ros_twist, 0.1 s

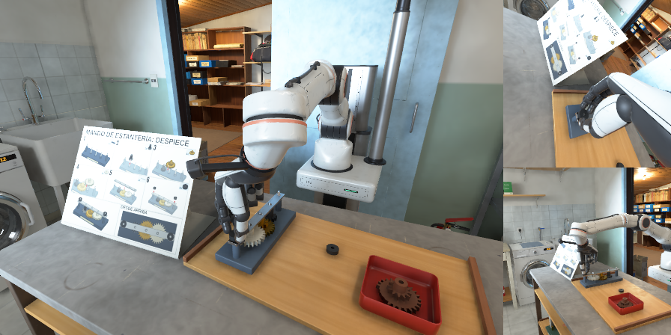R 720 -53 968, 0 1 -100, -62 -79 -1, 19, tips 19 46 176, 34 87 178, 9 87 177, -14 60 80, -31 59 72. Base. Camera 1104 210 1306, -80 -46 -38, -49 87 -2

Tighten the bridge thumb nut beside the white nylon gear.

twist: {linear: {x: 0.000, y: 0.000, z: 0.000}, angular: {x: -0.01, y: 0.00, z: 0.12}}
gripper: {position: 0.021}
thumb: {thumb_x: -0.002, thumb_y: -0.010, thumb_z: 0.000}
index: {index_x: 0.001, index_y: 0.015, index_z: -0.001}
middle: {middle_x: 0.000, middle_y: 0.015, middle_z: -0.001}
ring: {ring_x: 0.000, ring_y: 0.000, ring_z: 0.000}
little: {little_x: 0.000, little_y: 0.000, little_z: 0.000}
cmd_vel: {linear: {x: 0.000, y: 0.000}, angular: {z: 0.00}}
